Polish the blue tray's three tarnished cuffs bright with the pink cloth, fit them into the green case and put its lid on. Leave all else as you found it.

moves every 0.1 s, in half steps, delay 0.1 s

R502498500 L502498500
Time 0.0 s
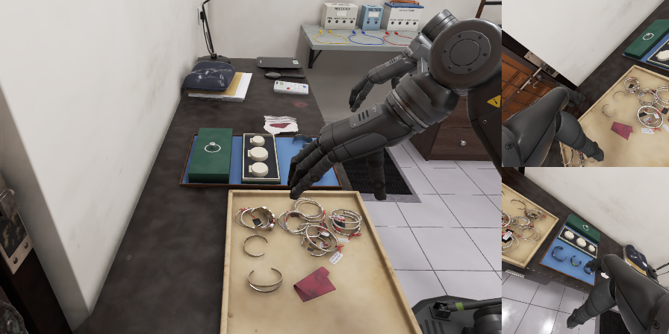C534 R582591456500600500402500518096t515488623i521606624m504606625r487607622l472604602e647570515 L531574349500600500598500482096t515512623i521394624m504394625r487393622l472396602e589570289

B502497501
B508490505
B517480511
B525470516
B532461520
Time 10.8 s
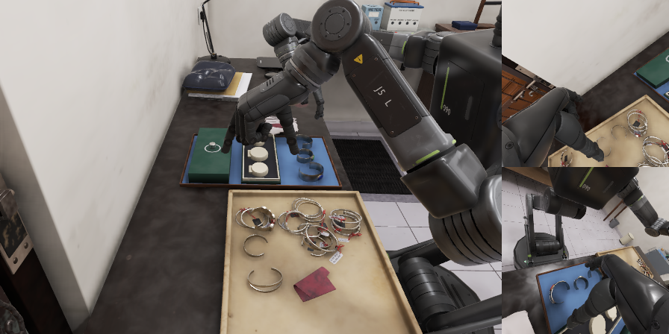C534 R539602483500600500565500424096t515488623i523606624m506606625r490540566l478539560e575568550 L504574377500600500600500500072t515512623i515395624m506456574r490460566l479461560e572570328

R502518500t500512501i501486501m500488500 L528550473500476500500t500488501i500516501
R502516500t500513501i501495500m500488500 L528550473500476500500t500487501i500512500
R502518502t500504500i500496500m500495500 L526550474500476500500t500490500i500509500
R502518502t500503500i500498500m500495500 L528548475500476500500i500511500
R502518502t500503500r500500499 L528548475500476500500i500511500
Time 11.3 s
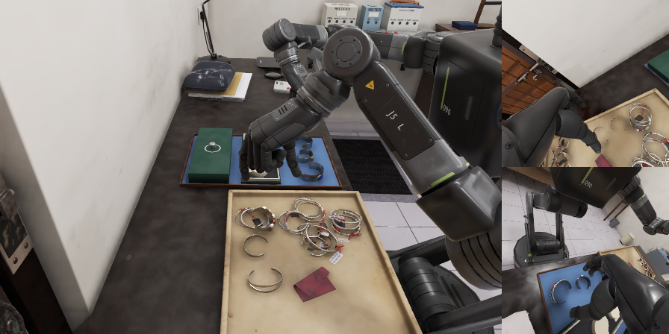C534 R539606483500600500565500424077t515501624i524594625m506594625r490540566l478539560e575570550 L509585372500600500599500517049t515498626i515413626m506456574r490460566l479461560e577576323

R502516500t500517500i500492500m500491499r500500498l501501498 L528548475500478500500t500498498i500511500
R502516500t500504500i500499500m500498500r500500499l501500500 L526550474500476500500t500493499i500505500
R502516500t500498500i500501500m500501500r500500501 L526550476500476500500t500490500i500506500
R502518500r500500501 L528550475500476500500t500489500
R502518500 L528548475500476500500t500489500i500504500
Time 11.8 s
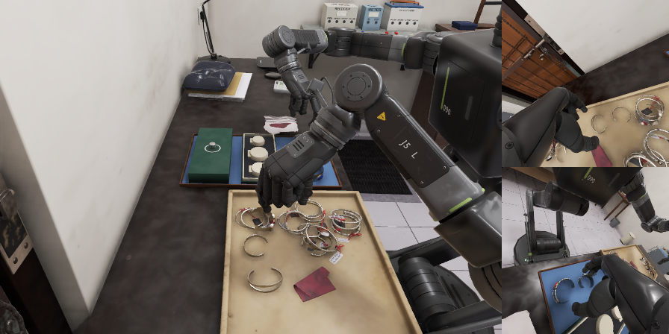C534 R539610483500600500565500424066t515508625i524589626m506589625r490540565l479539559e576572550 L515597366500600500594500535034t515490624i515426626m506456574r490460566l479461560e584581319

R502518500 L528548475498476500500t500494500i500501500
R502516500 L528548475498476498500t500492499i501511498m500500499r500500499l500500499
R502518502 L526550476500476498500t500499500i500501500m500500501r500499500e526510486
R502518502 L526548476500478500500t500498500i500502500m500500501
R502518502 L524544478500480500500t500499500i499495500m500500501
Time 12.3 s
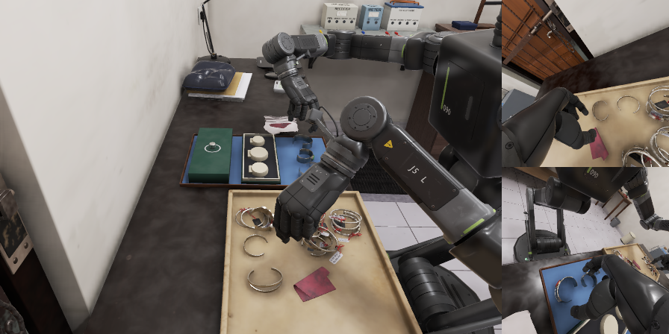C534 R539615483500600500565500424072t515504625i524591626m506590625r490540566l479539560e576574550 L521609360500600500585500553018t515478624i516435625m506456574r490460566l478461559e591585315

R500516500 L524538480500482500500t500498500
R500518500 L518532484500484500500i500498500
R502518500 L516528484500484500500r500501500
R504518500 L516528486500486500500
R502516502 L516524488500488500500
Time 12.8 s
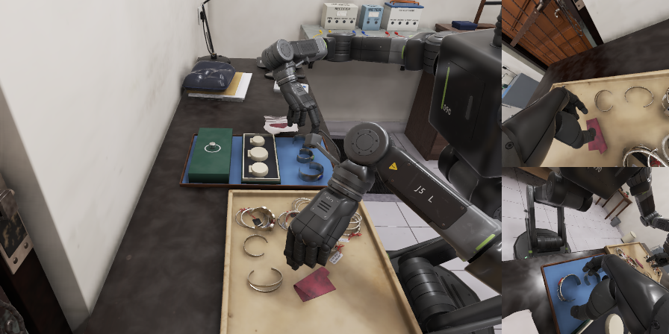C534 R539619483500600500565500424072t515504625i524591626m506590625r490540566l479539560e576576550 L525618355500600500576500565019t515477624i515430625m506456575r490459566l478461559e595587313

L512516494500492500500
hold
R502498500
L502498500
hold
hold
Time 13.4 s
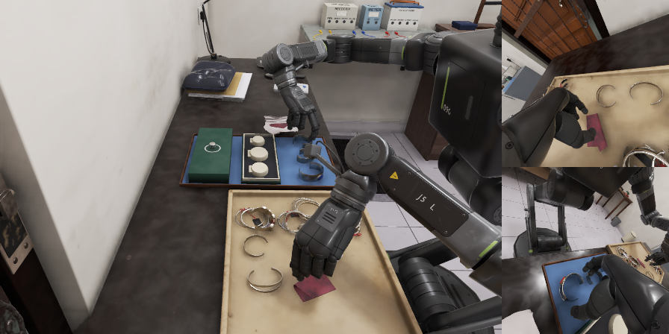C534 R539622483500600500565500424072t515504625i524591626m506590625r490540566l479539560e577577550 L527622353500600500572500569019t515477624i516430625m506456575r490460566l478461559e597588312

hold
hold
L502496500
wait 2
R512504506 L514500508
R520510510 L522510512
R520524510 L522528512
R510532506 L510544506
R502532502 L504540502
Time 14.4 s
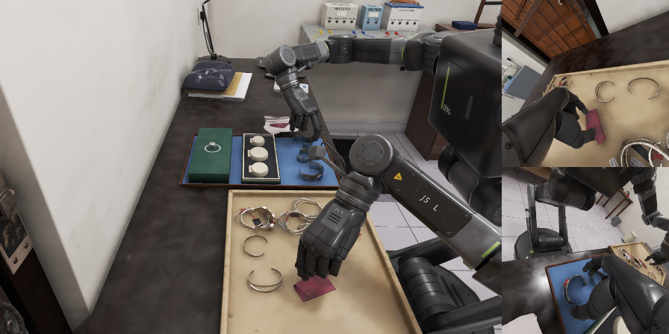C534 R542624484500600500565500424072t515504625i524591626m506590625r490540566l479539560e579578552 L530624355500600500572500569019t515477624i516430625m506456575r490460566l478461559e598589312

R500524500 L500526500
hold
hold
L502498500
hold
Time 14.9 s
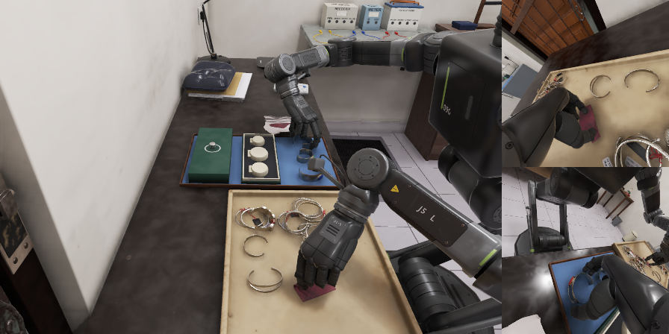C534 R542629484500600500565500424072t515504625i524591626m506590625r490540566l479539560e579580552 L530630355500600500572500569019t515477624i516430625m506456575r490460566l478461559e600591312

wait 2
Rt500502500i500498500m500497500 Lt500498500i500502500
Rt500504500i500496500m500495500 Lt500495500i500504500
Rt500504500i500496500
Rt500504500i500496500m500495500 Lt500496500i500504500
Rt500504500i500496500m500495500 Lt500496500i500504500
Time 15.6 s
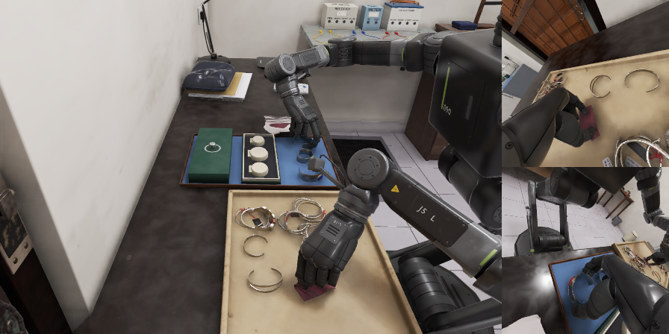C534 R542629484500600500565500424065t515506625i524587626m506586625r490540566l479539560e579580552 L530630355500600500572500569014t515473624i516433625m506456575r490460566l478461559e600591312

Rt500504500i500496500m501495500 Lt500496500i500504500
Rt500499500i500495500m501500500 Li500505500
Ri500495500 Lt500496500i500505500
Ri500499500m500501500 Lt499496500i500505500
Rt500508500i500499500m500496500r500500499l500500499 Li500505500
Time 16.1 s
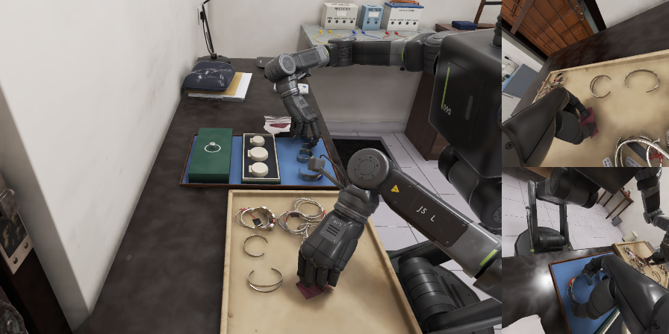C534 R542629484500600500565500424061t515507625i524582626m507584625r490540566l479539560e579580552 L530630355500600500572500569006t516468624i516439626m506456575r490460566l478461559e600591312

Rt501516499i499496499m499493499r500500497l500500498 Lt500496500i501505500
Rt501520498i499493499m499491498l501500497 Lt500496500i501505500
Ri499492499r500500497 Lt500496500i501505500
Rt501518498i499490499m500490498r500500497l501501497 Lt500496500i500505499
Rr500500497 Lt500495500i501506499
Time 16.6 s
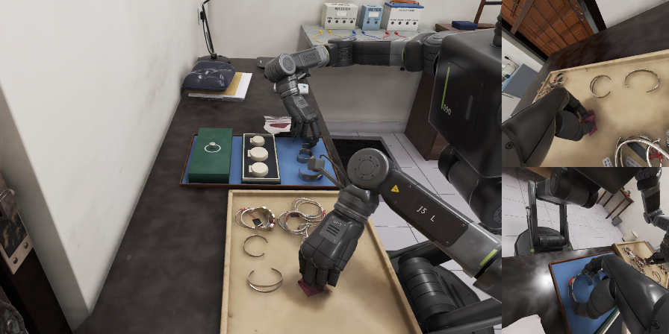C534 R542629484500600500565500424057t515510624i524582625m506583625r490540563l479539557e579580552 L530630355500600500572500569000t515463625i516445626m506456575r490460566l478461559e600591312

Rr500500497l500500498 Lt500494499i501506498
Rt500518498r500500497l500500498 Lt500492499
Lt500493498
Rr500501497l500501498 Lt501487496i502512496m500500498r500499498l501499499
Lt502481493i503519493m500500497r500500497l501500497
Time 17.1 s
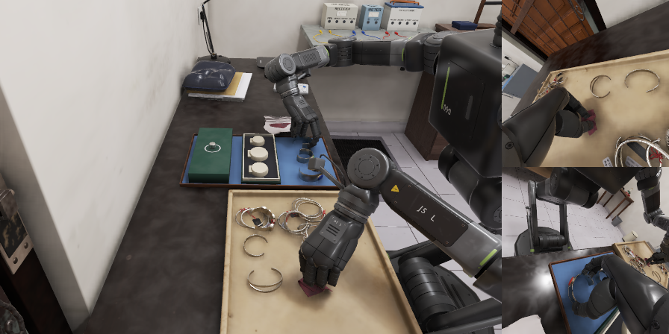C534 R542629484500600500565500424057t515510624i524582625m506582625r490540559l479540553e579580552 L530630355500600500572500569000t515462625i516445626m506456575r490460566l478461559e600591312

R500496500500502500500 L502498500t502479492i503521492m500500497l501499497
R500482500498512492500r500501499l500501499 L502488500498502502500m500500497r500500497
R498468500496524482500 L502474500498506502500m500500497r500500497l501500498
R496458500494532476500 L502454500500516506500i502521491m500500497r500500497l500500498
R494458496494536474500r499501499l500501499 L504438504502526510500m500500497r500500497l500500498
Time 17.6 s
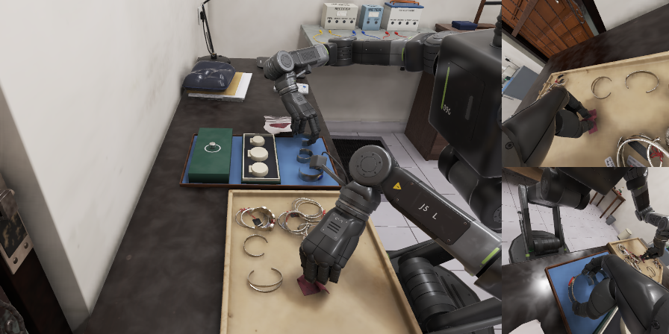C534 R542625484507600498557494418057t515510624i524582625m506582625r490541557l478541551e579580552 L530627355499600499574501568000t515462625i519446626m506456570r490460562l479460555e600590312

R490464488494536474500 L504428516502534514500m500500497r500500497l500500498
R488470480494534474500e492496494 L505424534502536516500m500500497l500499498e514466482
R484476476494534474500e490498492 L505426562502538516500m500500497r500499498l500499498
R482478476494534474500e490498492 L506428584502540516500m500500497
R482478476494534474500 L506430600502540516500r500499498l500499499
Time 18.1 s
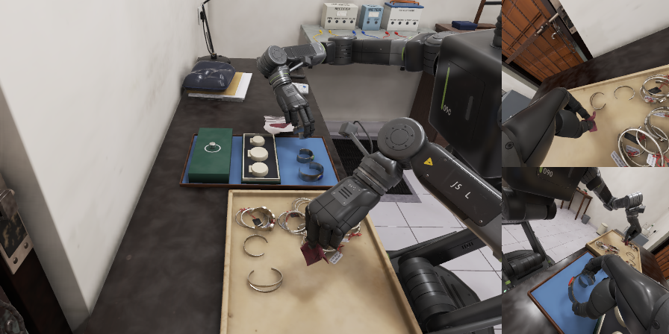C534 R539618480526596488529481406057t515510624i524582625m506582625r490542556l478542551e579579552 L530611362488599503589509545000t514462625i516446626m506456565r491460558l479459552e603583308

R484478474494534474500 L508430602502538516500m500499498r499499499l500499499
R486478474494536474500 L508430604502538518500r499499499
R486478474494536474500 L508432602502540518500r499499499
R486478474494534474500 L506436600502540516500r500499499
R484476474496534474500 L506442596502540516500r500498499
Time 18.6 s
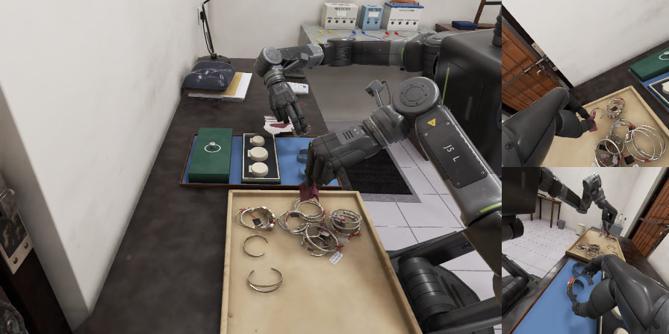C534 R536613473541588474497473404057t515510624i524582625m506582625r490542556l478542551e578580551 L531595386477597510596522515000t515462625i516446626m506455563r490458556l478458551e591584315

R486476474496534474500 L506458590502538516500e457498533
R486478476494536476500 L505478582502538516500
R486478474494536476500 L505492578502540516500
R486478474494534474500 L505498576502540518500
R486478474494534474500e506494508 L505498576502540518500
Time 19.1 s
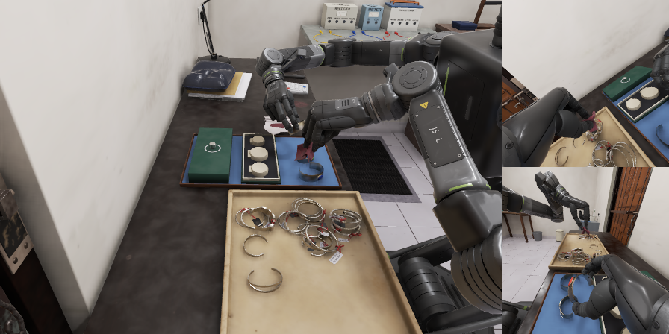C534 R532608467548577458465473410057t515510624i524582625m506582625r490542556l478542551e579580552 L531588407469593519593534485000t515462625i516446626m506455563r490457556l478458551e581585322

R488478474494534474500 L505500574502540518500
R488478476494536476500 L505500574502540516500
R488476474494534474500 L505500572502540516500
R488478474494534474500 L505498574502540516500
R488480476496532476500 L503498574502540516500e486512522
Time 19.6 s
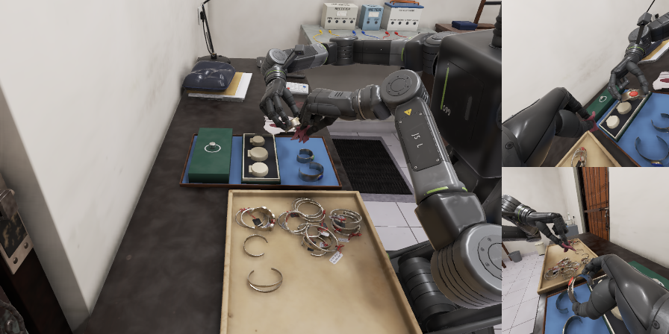C534 R528602460550563440437479425057t515510624i524582625m506582625r490542556l478542551e581579554 L532589425465589531578546457000t515462625i516446626m506455563r490457556l478458551e578590328

R492486484496522484500 L503498574504540516500e484510522
R498490492498512494500 L503498574504540518500e484508524
L503500572504540518500
L503498568502538516500
L503498546502526510500
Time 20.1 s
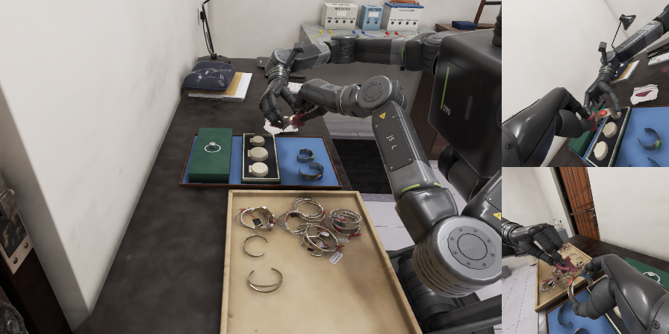C534 R527600457547558433426484435057t515510624i524582625m506582625r490542556l478542551e582578555 L532588443466583544554556437000t515462625i516446626m506455563r490457556l478458551e573592334

hold
hold
hold
hold
hold
L502500498
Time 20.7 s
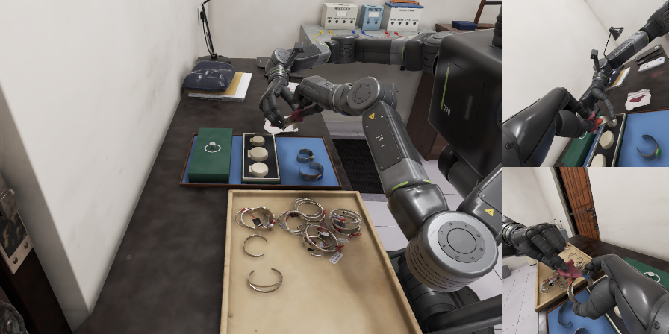C534 R527600457547558433426484435057t515510624i524582625m506582625r490542556l478542551e582578555 L533588448467582547547558433000t516462625i516446626m506455563r490457556l478458551e572592336

hold
hold
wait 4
R502498500518520474500 L506508510
R502498498535542449500 L508516522
R502496500547558433500e492392504 L513520528
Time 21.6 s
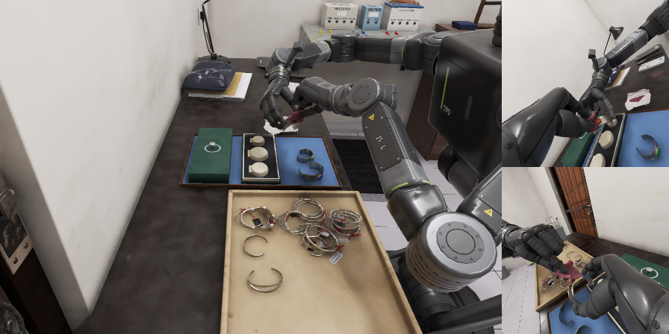C534 R527600457548557433421495439057t515510624i524582625m506582625r490542556l478542551e582577555 L533590449467582547547558433000t516462625i516446626m506455563r490457556l478458551e572593337

R502496500551562431500 L512516522
R500496500 L508510512
R500496498498496506500t500518498m501490498r500501500 L498502498
R502500498467458547500t501519498 L488496488
R502500500451442567500 L484494486
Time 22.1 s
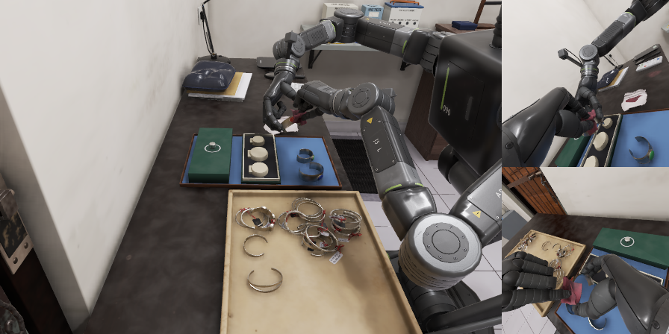C534 R527600457547558434412529462057t514510624i524581625m506583625r490542556l478542551e580559555 L534593452467582547547558433000t516462625i516446626m506455563r490457556l478458551e571597341

R500496502449440571500 L484494486
R502496500447438573500 L484500486
R502496498451444569500 L484502488
R502498498484482522500e498544484 L496500494
R502498498521526470500 L510496502
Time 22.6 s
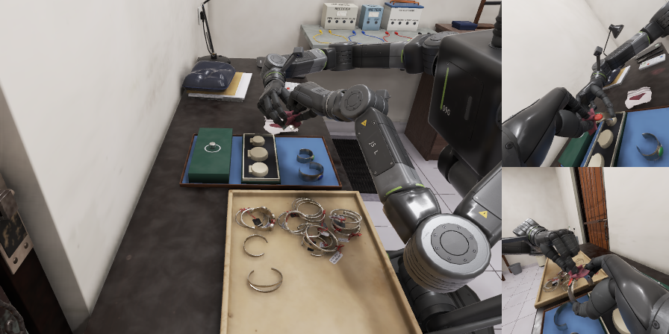C534 R527600457547558433442463428057t514510624i524581625m506583625r490543556l478542551e581584552 L530593449467582547547557433000t516462625i516446626m506455563r490457556l478458551e572595338

R504496500545556435500 L522494510
R504496500549562429500 L524496514
R500496500549562429500e492392508 L520500514
R498496498551562429500 L516502514
hold
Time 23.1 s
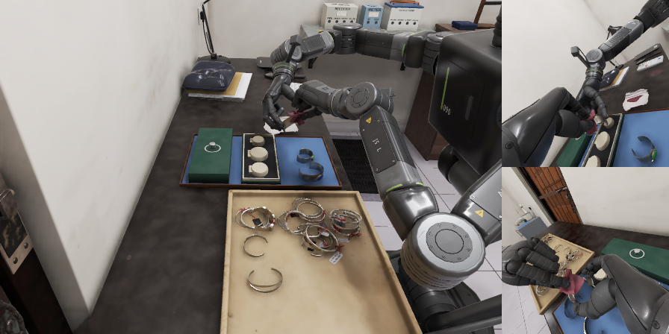C534 R527600457548557433413522457057t514510624i524581625m506583625r490543556l478542551e582570556 L533592452467582547547558433000t516462625i516446626m506455563r490457556l478458551e571596340

R502498498498496506500 L500498496
R504500500467458549500 L492494488
R502500502453442569500 L486494486
R500498502449440571500 L484494486
R500496498447438573500 L482500486
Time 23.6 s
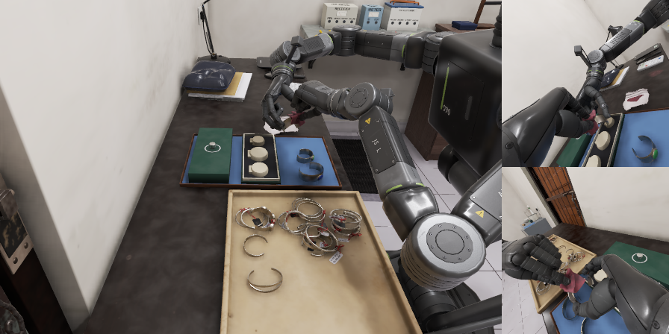C534 R527600457547558434418502443057t514510624i524581625m506583625r490543556l478542551e582571556 L532592451467582547547557433000t516462625i516446626m506455563r490457556l478458551e571596339

R502498496451442567500 L484502488
R502498498482482522500e496544482 L496500494
R502498498521526470500 L512496502
R504494500547556435500 L522494510
R504494500551564427500 L524496514
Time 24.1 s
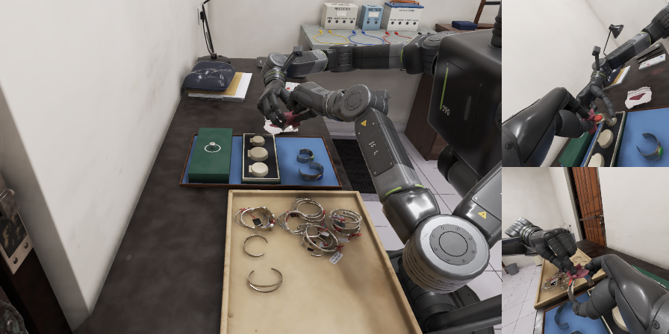C534 R527600457548558434429480432057t514510624i524581625m506583625r490543556l478542551e581585552 L531592450467582547547558433000t516462625i516446626m506455563r490457556l478458551e572595338

R502496500551564427500 L520500514
R500498498551564427500 L516502514
R500496498529536459500
R500498498494494510500 L500498496
R502498500465456551500 L490494488
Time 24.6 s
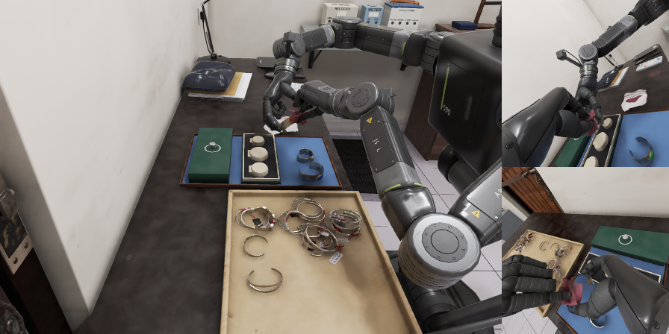C534 R527600457547558433412537469057t514510624i524581625m506583625r490543556l478542551e580565555 L534593452467582547547558433000t516462625i516446626m506455563r490457556l478458551e571597341

R502498502451442569500 L484494484
R502498502449440571500e506592486 L484494486
R502498498447438573500 L482500486
R502498498455446565500 L486502490
R502500498488486518500 L498502496
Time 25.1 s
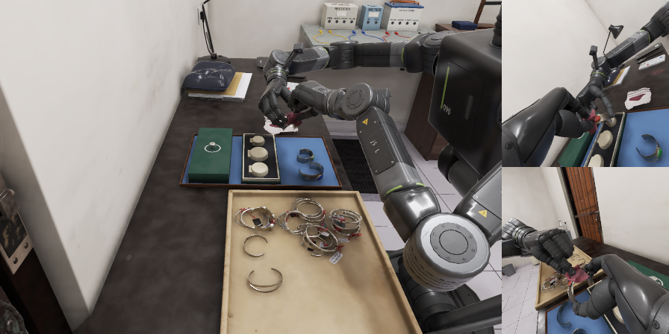C534 R527600457547558433434473430057t514510624i524581625m506583625r490543556l478542551e582583553 L530592450467582547547558433000t516462625i516446626m506455563r490457556l478458551e572595338

R502498498525530466500 L512496502
R504494500547558433500 L522492510
R504494500551564427500e500394526 L524496512
R502496500551564427500 L520502514e492504512
R498498498549562429500 L516504514
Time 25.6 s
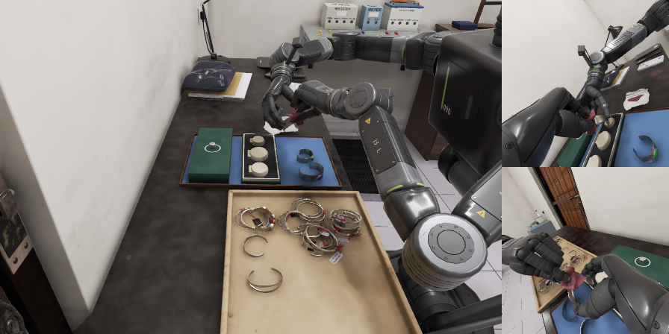C534 R527600457548558433415511448057t514510624i524581625m506583625r490543556l478542551e582576556 L533592451467582547547558433000t516462625i516446626m506455563r490457556l478458551e571596339

R498498498525532466500 L508500506
R500498498490488516500 L500496496
R504498500463452555500 L490494488
R502498502451442569500 L486494486
R500498500449440571500 L484496484
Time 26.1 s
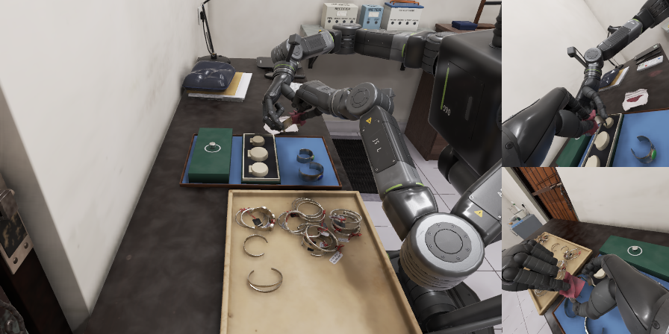C534 R527600457548558434414513450057t514510624i524581625m506583625r490543556l478542551e581570556 L533592451467582547547558433000t516462625i516446626m506455563r490457556l478458551e571596340

R502498498447436573500e491596466 L482500484
R502498498457448561500 L484502490
R502498498490490512500 L498500496
R502498498521528470500 L512494504
R504494500525534464500 L516492504
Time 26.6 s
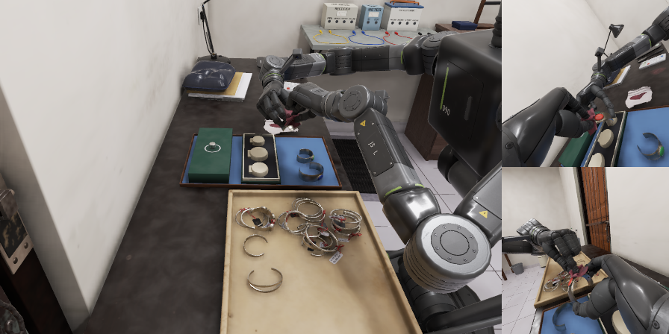C534 R527600457548557433437470429057t514510624i524581625m506582625r490543556l478542551e581588551 L530593449467582547547557433000t516462625i516446626m506455563r490457556l478458551e572595338

R504496500512518482500
hold
hold
hold
hold
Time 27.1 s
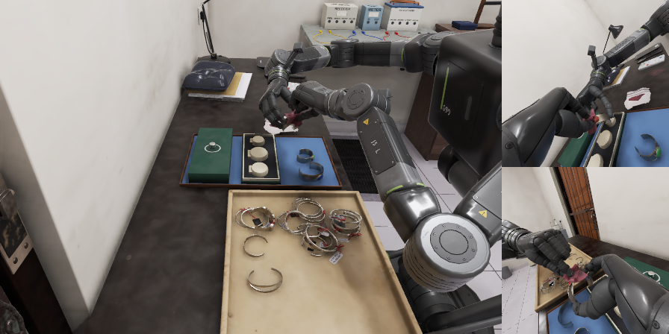C534 R527600457547557432426484435057t514510624i524581625m506583625r490543556l478542551e582582554 L531592450467582547547558433000t516462625i516446626m506455563r490457556l478458551e572595338

hold
R504496498 L504496500
hold
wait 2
R502498498520520476500 L508500504
R502498498537542451500 L514500510
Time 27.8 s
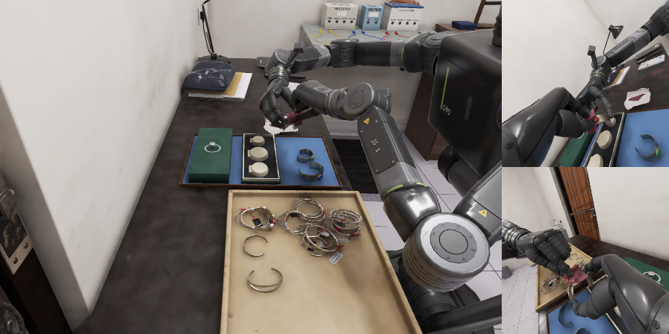C534 R527600457547557433425485435057t514510624i524581625m506583625r490543556l478542551e582582554 L531592450467582547547558433000t516462625i516446626m506455563r490457556l478458551e571595338

R502494500549558433500e490396508 L518500514
R502496500549560431500 L518502514
R500496500
R500498498496496506500 L500498498
R502498498467460549500 L490494488
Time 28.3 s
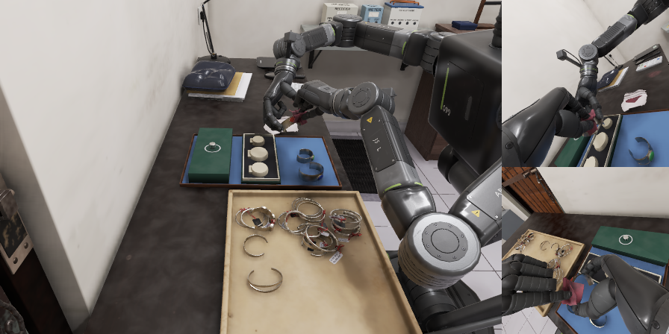C534 R527600457547558433412537470057t514510624i524581625m506583625r490543556l478542551e580563555 L534593453467582547547558433000t516462625i516446626m506455563r490457556l478458551e571597341

R502498500453444567500 L486494486
R500496502449440571500 L486496486
R502498498447436573500 L482500486
R502498498451442569500 L482502488
R502498498482482524500 L494500496
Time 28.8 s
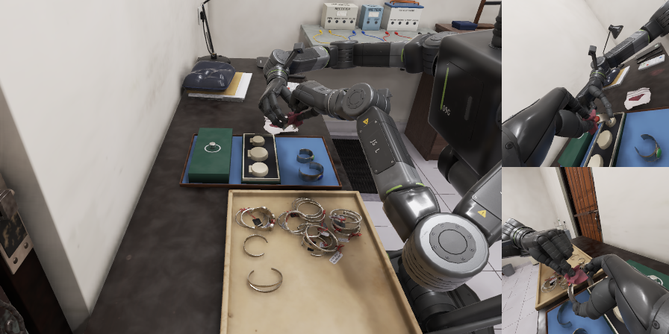C534 R527600457547558433434474430057t514510624i524581625m506583625r490543556l478542551e582583554 L530592450467582547547557433000t516462625i516446626m506455563r490457556l478458551e571595338

R502498500521526472500 L512496502
R504496500545556435500 L522494510
R504496500551562427500 L524496512
R502496498551562429500 L518500514
R500496498551562429500 L516504514
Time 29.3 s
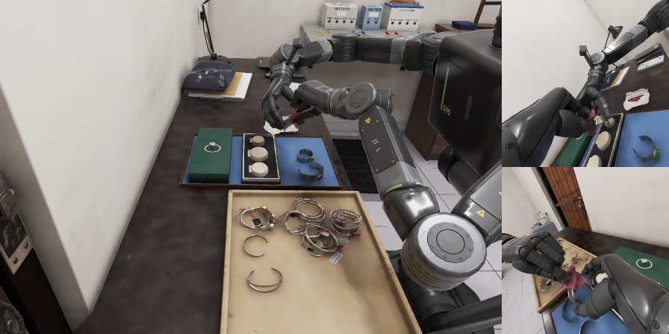C534 R527600457548557433416508447057t514510624i524581625m506583625r490543556l478542551e582577556 L533592451467582547547558433000t516462625i516446626m506455563r490457556l478458551e571596339

L510502508
R500498500496498506500 L502498496
R502498498467458549500 L492494488
R502500500453442567500 L486494486
R500498500451440571500 L484494486
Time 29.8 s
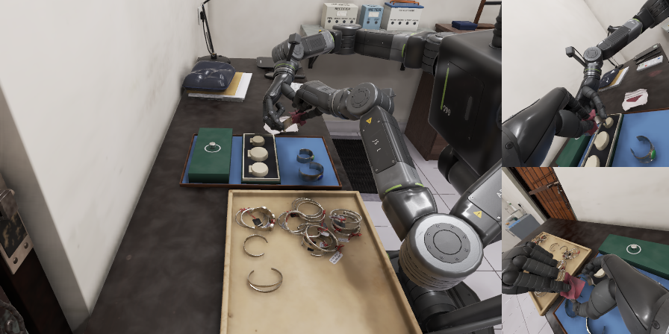C534 R527600457547558434414515452057t514510624i524581625m506583625r490543556l478542551e581570556 L533592451467582547547558433000t516462625i516446626m506455563r490457556l478458551e571597340

R502498500449438573500 L482500486
R502498498451442569500 L484502488
R502498498482482522500 L496500496
R502498498518524474500 L510496502
R502494502527536460500
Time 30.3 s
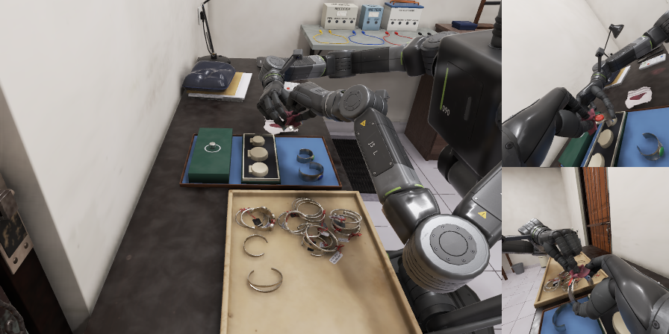C534 R527600457547557433438468429057t514510624i524581625m506583625r490543556l478542551e581590550 L530593449467582547547557433000t516462625i516446626m506455563r490457556l478458551e572595338

R504496500
L502498500
R500500498502500500500
hold
hold
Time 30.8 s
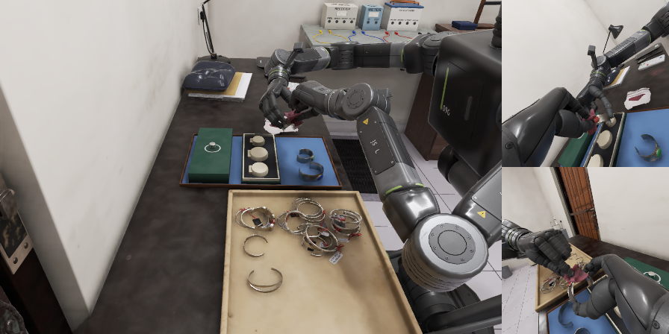C534 R527600457547557433426484435057t514510624i524581625m506583625r490543556l478542551e582584554 L531592450467582547547557433000t516462625i516446626m506455563r490457556l478458551e571595339

R504496498520522474500e500456510 L510496506
R502496498537544447500 L516496510
R502494500549560431500 L520498514
R502498500549562429500 L518502512
R500496500527536461500
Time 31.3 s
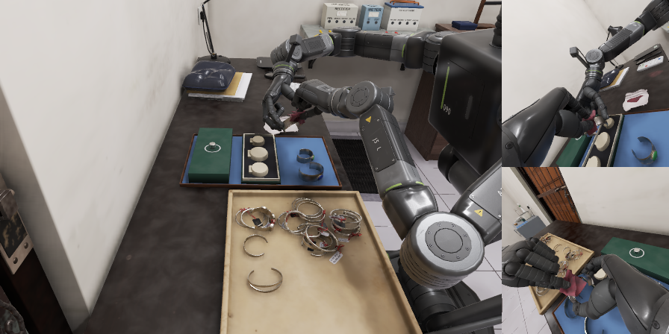C534 R527600457548557433413523457057t514510624i524581625m506583625r490543556l478542551e582572556 L534592452467582547547558433000t516462625i516446626m506455563r490457556l478458551e571596340

R500496498494492512500 L498496496
R502500498465456553500 L490496488
R502500500453442567500e512584500 L486494486
R500498500451440569500 L486496488
R502496498447436575500 L482500486e502488488
